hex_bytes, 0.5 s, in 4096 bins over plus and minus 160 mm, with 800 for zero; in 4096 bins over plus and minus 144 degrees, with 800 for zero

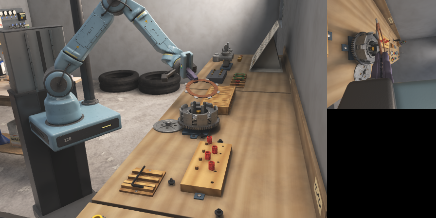R 104 306 1121, 41 30 -86, 5 -95 -31, 2. Base. Camera 460, -2 35 94, 100 5 0

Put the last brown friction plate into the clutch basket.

5C57B49F37958147B1FFF800800800
